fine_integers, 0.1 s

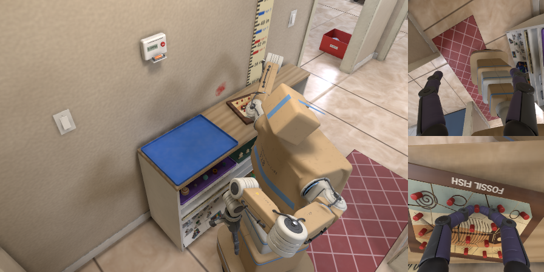R -214 -658 38, 0 -1 -100, 95 33 0, 7, tips 0 -10 145, 0 13 146. L 365 161 183, 1 0 -100, 0 -100 0, 126, tips 0 75 146, 0 -74 147. Base. Camera 655 655 1286, -24 -67 -70, -95 32 1
-21402,-65792,3764,18206,25561,-61,661,0,-1029,14549,0,1292,14585,36476,16067,18269,31397,-29,99,12610,0,7454,14602,0,-7404,14656,0,0,0

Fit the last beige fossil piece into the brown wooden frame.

-21418,-65803,3886,18210,25558,-52,0,0,-980,14499,0,1145,14538,36476,16061,18263,31399,-31,103,12610,0,7454,14602,0,-7404,14656,6,5,4
